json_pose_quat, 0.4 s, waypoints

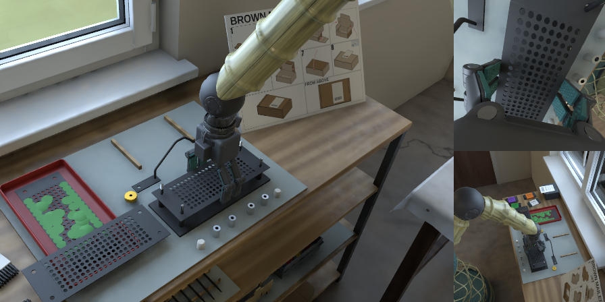R 675 -232 45, 0 0 -100, -97 23 0, 99. Base. Camera 283 406 798, 37 -65 -66, -82 -57 9
{"arm": {"position": [0.675, -0.232, 0.045], "rotation": [0.001, -0.622, 0.783, 0.002], "gripper": 0.099}, "base": [0.000, 0.000, 0.000]}

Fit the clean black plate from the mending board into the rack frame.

{"arm": {"position": [0.674, -0.232, 0.036], "rotation": [0.001, -0.621, 0.784, 0.002], "gripper": 0.089}}
